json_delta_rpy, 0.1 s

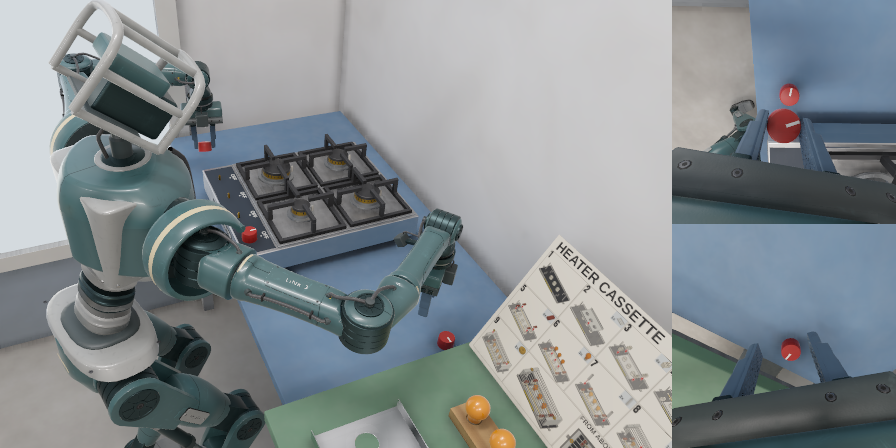R 478 -420 113, -1 0 -100, 88 47 -1, 54. L 413 393 134, 0 -1 -100, 88 -48 1, 37. Base. Camera -324 -967 1066, 53 57 -62, 76 -65 6

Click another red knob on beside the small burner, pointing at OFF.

{"right": {"position": {"x": 0.9, "y": -2.0, "z": -1.0}, "rotation": {"roll": -0.3, "pitch": -0.3, "yaw": 0.0}}, "left": {"position": {"x": -0.9, "y": -4.1, "z": -0.2}, "rotation": {"roll": 0.8, "pitch": -0.3, "yaw": -0.5}, "grip": 0.23}}
